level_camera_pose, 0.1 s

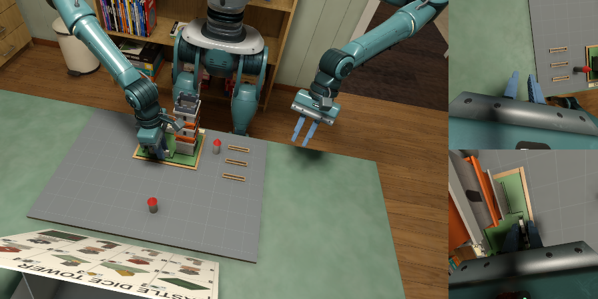R -110 677 531, 18 98 -3, -16 0 -99, 20. L 267 567 517, -19 92 -34, -87 0 49, 20. Base. Camera 1520, 8 77 63, 99 -10 0
R472669383518598497484500401020 L567642379481592466413500549020 B500500500

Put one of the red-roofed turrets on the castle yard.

R472668383 L567642379482592466413500548020
